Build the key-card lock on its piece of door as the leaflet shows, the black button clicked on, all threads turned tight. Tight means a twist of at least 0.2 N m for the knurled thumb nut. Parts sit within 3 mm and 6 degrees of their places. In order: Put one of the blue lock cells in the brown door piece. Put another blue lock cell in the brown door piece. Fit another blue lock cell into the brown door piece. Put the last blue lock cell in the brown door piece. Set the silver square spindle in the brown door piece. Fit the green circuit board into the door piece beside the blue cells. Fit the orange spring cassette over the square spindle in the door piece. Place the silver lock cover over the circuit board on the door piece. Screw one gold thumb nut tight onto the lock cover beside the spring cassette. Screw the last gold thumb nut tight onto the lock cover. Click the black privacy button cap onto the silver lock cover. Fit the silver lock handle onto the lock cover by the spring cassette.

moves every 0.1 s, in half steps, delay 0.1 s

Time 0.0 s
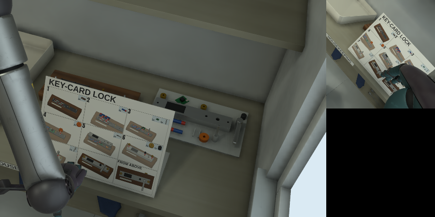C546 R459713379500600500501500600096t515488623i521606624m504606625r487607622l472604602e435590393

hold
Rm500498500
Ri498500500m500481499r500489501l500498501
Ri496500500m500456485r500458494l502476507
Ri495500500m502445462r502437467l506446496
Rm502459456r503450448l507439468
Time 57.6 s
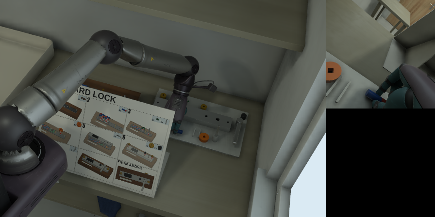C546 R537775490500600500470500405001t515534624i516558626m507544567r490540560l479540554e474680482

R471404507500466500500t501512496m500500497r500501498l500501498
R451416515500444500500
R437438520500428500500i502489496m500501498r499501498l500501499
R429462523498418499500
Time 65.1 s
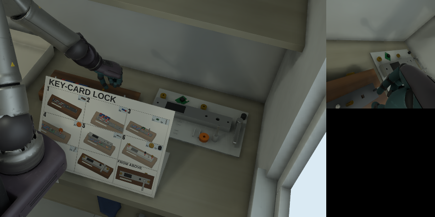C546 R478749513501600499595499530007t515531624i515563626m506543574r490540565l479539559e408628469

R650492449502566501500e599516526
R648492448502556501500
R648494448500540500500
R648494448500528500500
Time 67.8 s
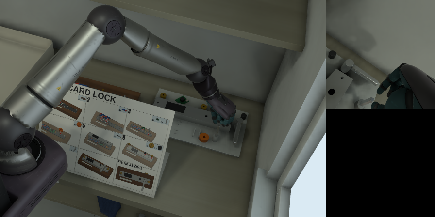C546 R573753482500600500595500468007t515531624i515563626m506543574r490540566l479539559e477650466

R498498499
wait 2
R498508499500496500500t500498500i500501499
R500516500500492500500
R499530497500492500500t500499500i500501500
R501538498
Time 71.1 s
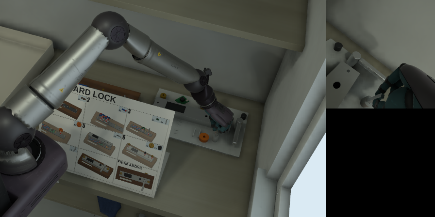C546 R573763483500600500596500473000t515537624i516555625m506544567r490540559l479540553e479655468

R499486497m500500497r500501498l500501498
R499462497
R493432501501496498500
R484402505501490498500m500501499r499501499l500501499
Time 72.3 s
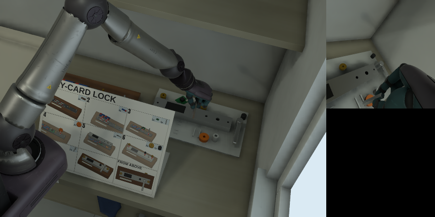C546 R548743492500600500596500530000t515537624i516555626m506545563r490543556l478542550e467630454

R371484546502420501500
R368484547502424501500
R365482548503432499500
R362482548503440499500
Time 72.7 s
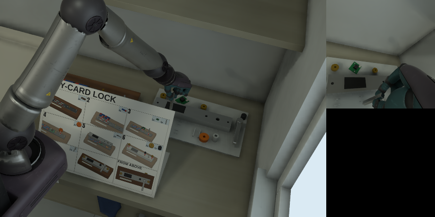C546 R528741499500600500575500566000t515537624i516555626m506545563r490543556l478542550e468623439

R361482550503448499500
R360484549503454499500
R362484548504458500500
R361486547504458500500
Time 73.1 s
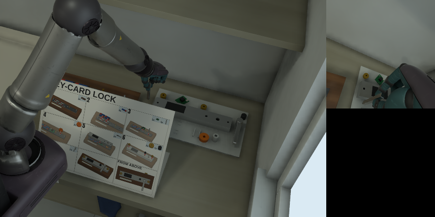C546 R507738507501600501553498585000t515537624i516555626m506545563r490543556l478542550e466619433

R363494547503460499500
R363506547503460499500t503511496
R386528538503468499500
R420554525503478499500e472514578
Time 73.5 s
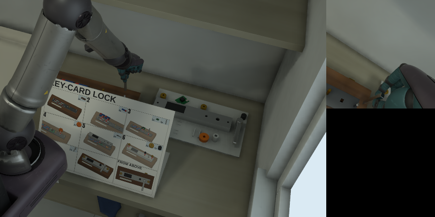C546 R486737515501600503534497594000t515537624i516555626m506545563r490543556l478542550e461617434

R458568511e480524583
R482564504500494500500e488526573
R494546499e496522550
Re498512529
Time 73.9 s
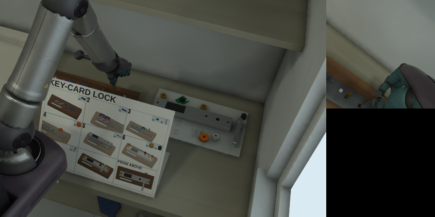C546 R479747517501600504527496596000t516537624i516555626m506545563r490543556l478542550e458620446

R499510497
hold
hold
hold
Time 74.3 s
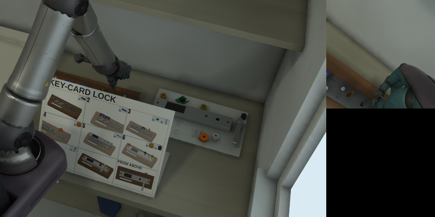C546 R478749517501600504527496596000t516537624i516555626m506545563r490543556l478542550e457621449

hold
R501502498
R501504498500502500500
R501508498
R501510498500504500500
R501512498
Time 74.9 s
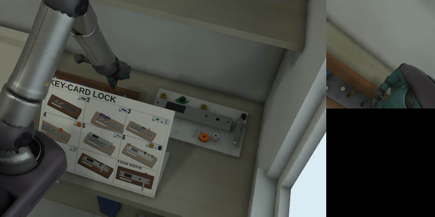C546 R479750517501600504527496596000t516537624i516555626m506545563r490543556l478542550e457622450

R501512498
R501512498
R501512498
R501514498
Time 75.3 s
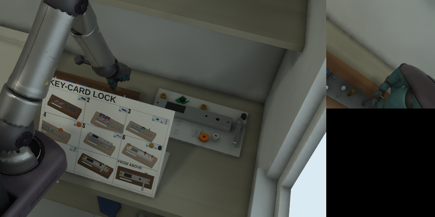C546 R479752517501600504528496596000t516537624i516555626m506545563r490543556l478542550e456623453

R499514497
R499514497
R499512497
R499514497
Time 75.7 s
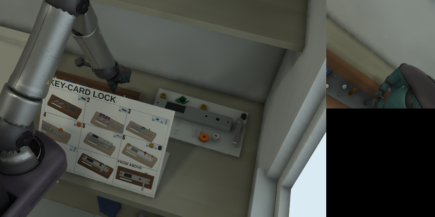C546 R479754517501600504528496596000t516537624i516555626m506545563r490543556l478542550e457624455

R499514497
R499514497
R501512498
R501512498
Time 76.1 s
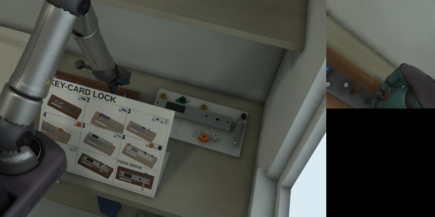C546 R479757517501600503528496596000t516537624i516555626m506545563r490543556l478542550e457626457

R501510498
R499508497
hold
hold
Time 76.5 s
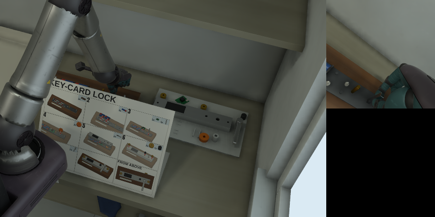C546 R479759517501600504528496596000t516537624i516555626m506545563r490543556l478542550e458627458

hold
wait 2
R501500498
hold
hold
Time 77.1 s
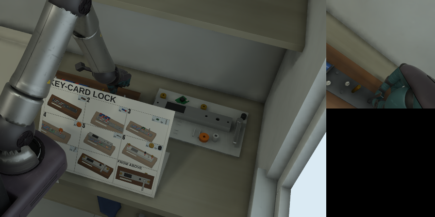C546 R479759517501600504528496596000t516537624i516555626m506545563r490543556l478542550e457627458

Rt501505498i501495498
Rt500499500i500499500
Rt500498500i500502500
R499500497t500496500i499504500
Rt500491500i499510499m500500502r500499502l500499501
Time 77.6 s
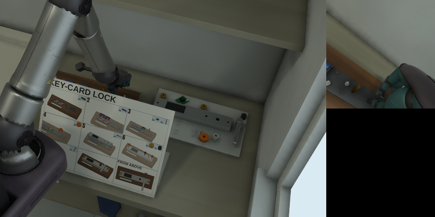C546 R479759517501600504528496596001t515535624i516557626m506545563r490543556l478542550e458627458

Rm500500504r500498506l501498505
Rt500496500m500499504r500499504l500499504
Rm500499507r500497504l501498504
R501486498m500500504r500498504l500499504
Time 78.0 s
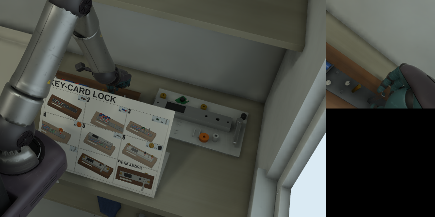C546 R479759517501600504528496596012t515528624i515566625m506544567r490542561l478540555e458627459

R501464498m500501504r500499505l501499504
R513440500500502500500m500500502
R532426504499508502500m500500502
R564438512499518502500m500500502l500500501
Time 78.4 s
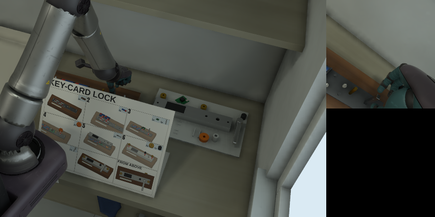C546 R480754517501600504529496596012t516528624i515566625m507544572r490540566l479539559e457625455

R596468520499526502500
R621500524499532502500m500500502
R632522528497534501500
R636530526497536501500
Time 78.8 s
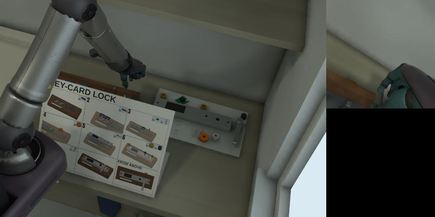C546 R494749520501600502541497591012t516528624i515566625m507544574r490540566l479539560e462623449

R636532526497536501500
R636532526500536500500
R638532527500538500500
R638534527500538500500
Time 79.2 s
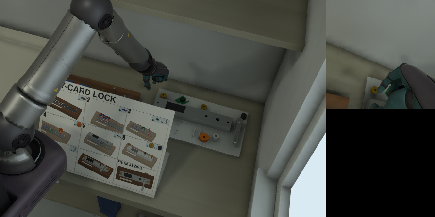C546 R515754525500600501558499582012t516528624i515566625m507544574r490540566l479539560e470632454

R637534528498536499500
R627538526498534499500
R609544520498530499500
R578548515500522500500
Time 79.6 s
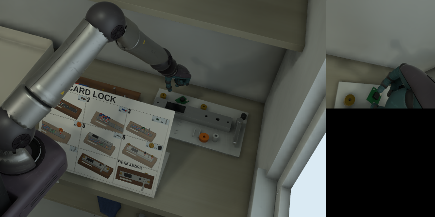C546 R536760529500600500572500569012t516528624i515566625m507544574r490540566l479539560e477643460

R545550509
R520540504501506498500
hold
hold
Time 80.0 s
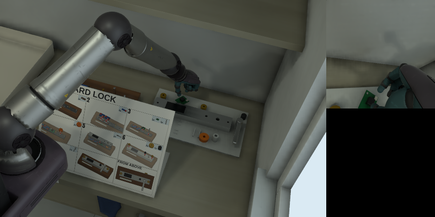C546 R544767531499600500577501563012t516528624i515566625m507544574r490540566l479539560e481653465

hold
hold
R499506497
R497512496
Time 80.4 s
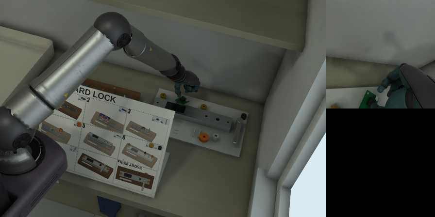C546 R544768531500600500578500563012t516528624i515566625m507544574r490540566l479539560e481654466

R496522498
R498528499
R498530499
R500526500
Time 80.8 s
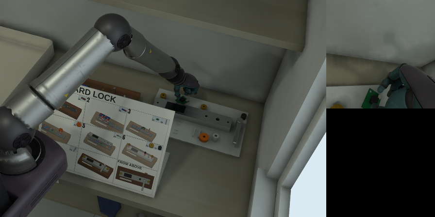C546 R544772531500600500578500563012t516528624i515566625m507544574r490540566l479539560e481656467

R498522499
R498516499
hold
hold
